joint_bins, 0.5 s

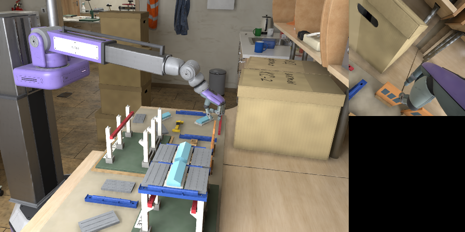R joints 8 85 265 12 -49 -19, 895 -80 181, 0 0 -100, 99 11 0, 6, tips 15 30 122, 16 66 123, 6 36 87, -9 31 78, -19 32 71. Torso joints 695. Base. Camera 1066 -1262 673, -26 89 -38, 96 29 2

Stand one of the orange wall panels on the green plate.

127 120 133 129 136 127 18 128 128 128 128 128 128 128 128 128 128 128 128 128 128 128 128 128 128 128
